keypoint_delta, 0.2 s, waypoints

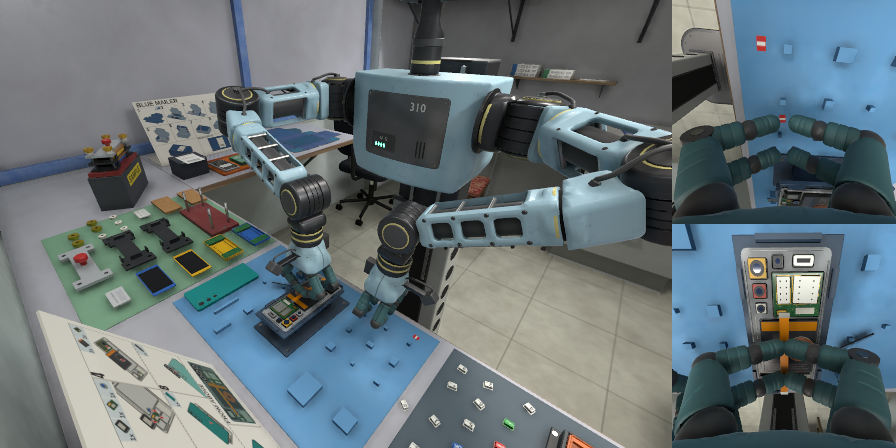R -52 450 470, -1 100 0, -74 0 67, 0, tips 18 -6 109, 19 7 109, -19 7 109, -19 -6 109. L 86 475 436, -11 99 8, -61 0 -79, 6, tips 19 11 109, 19 -11 109, -19 -11 109, -19 11 109. Base. Camera 506, 0 52 86, 100 0 0

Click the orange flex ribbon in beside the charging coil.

R502504499502500501502500501t500502499i500497498m500497498r500503498 L499500500503500504498500497t500500500i500500499m500500500r500500500 B500500500
